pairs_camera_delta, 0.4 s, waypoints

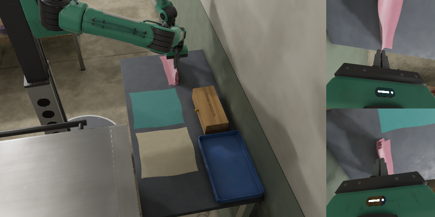R 69 -229 1754, 1 66 75, -98 14 -11, 2. L 33 -366 1876, 2 65 76, -99 14 -9, 2. Base. Camera 2126, 0 -66 -75

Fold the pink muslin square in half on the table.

R: position x=-31 y=-18 z=-29 rotation rx=-0.1 ry=-0.2 rz=+0.1 grip=+3 | L: position x=-30 y=-17 z=-28 rotation rx=-0.4 ry=-0.5 rz=+0.5 grip=-2 | base forward=+0 left=+0 turn_left=+0.0
